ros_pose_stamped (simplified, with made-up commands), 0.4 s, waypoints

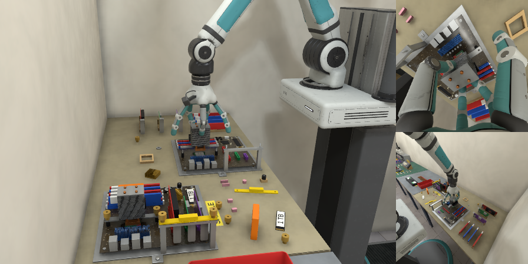R 497 40 913, 0 0 -100, -3 -100 0, 34, tips 0 -32 147, 89 -29 145, 12 18 146, -12 18 147, -89 -29 145. Base. Camera 706 1086 1332, -18 -91 -38, -98 18 1
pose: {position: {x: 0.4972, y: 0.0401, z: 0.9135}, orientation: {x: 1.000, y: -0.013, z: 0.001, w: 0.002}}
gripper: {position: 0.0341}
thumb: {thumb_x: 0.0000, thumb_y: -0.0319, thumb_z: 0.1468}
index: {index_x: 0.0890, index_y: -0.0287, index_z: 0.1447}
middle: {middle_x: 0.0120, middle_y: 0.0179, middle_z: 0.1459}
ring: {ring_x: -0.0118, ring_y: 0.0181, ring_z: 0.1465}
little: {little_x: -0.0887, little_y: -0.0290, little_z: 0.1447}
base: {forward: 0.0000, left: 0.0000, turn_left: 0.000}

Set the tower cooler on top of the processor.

pose: {position: {x: 0.4971, y: 0.0392, z: 0.9106}, orientation: {x: 1.000, y: -0.018, z: -0.005, w: 0.006}}
gripper: {position: 0.0192}
thumb: {thumb_x: 0.0000, thumb_y: -0.0090, thumb_z: 0.1357}
index: {index_x: 0.0898, index_y: -0.0290, index_z: 0.1445}
middle: {middle_x: 0.0084, middle_y: 0.0010, middle_z: 0.1374}
ring: {ring_x: -0.0078, ring_y: -0.0019, ring_z: 0.1365}
little: {little_x: -0.0887, little_y: -0.0291, little_z: 0.1446}
